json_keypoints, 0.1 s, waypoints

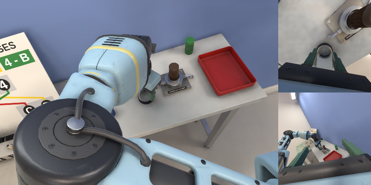R 413 -85 343, 46 88 -8, 87 -47 -13, 110. L 482 428 34, 1 0 -100, -78 -63 -1, 49. Base. Camera 162 432 569, 52 3 -85, -20 -97 -15
{"right": {"points": [357.5, -191.4, 352.9, 356.1, -54.9, 351.9, 469.7, -115.8, 334.5]}, "left": {"points": [481.7, 427.9, 154.4, 455.4, 406.6, 34.2, 509.3, 450.3, 34.7]}, "base": [0.0, 0.0, 0.000]}

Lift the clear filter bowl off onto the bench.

{"right": {"points": [358.2, -191.2, 352.8, 356.8, -54.7, 351.8, 470.4, -115.5, 334.4]}, "left": {"points": [481.9, 427.6, 150.8, 448.1, 400.7, 30.4, 516.8, 456.2, 31.1]}}
